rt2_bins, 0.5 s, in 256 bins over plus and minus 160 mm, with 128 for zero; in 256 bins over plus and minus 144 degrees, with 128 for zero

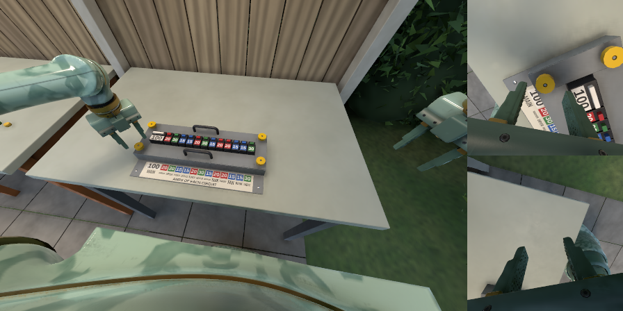R 395 -359 200, 0 0 -100, -89 -46 0, 51. L 411 383 95, -2 -1 -100, 80 -60 -1, 51. Base. Head 9 56. Camera 140 11 490, 55 9 -83, 15 -99 0

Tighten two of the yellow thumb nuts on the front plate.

0 133 178 117 128 128 171 138 129 128 133 128 128 169 137 128 128 128 128 128
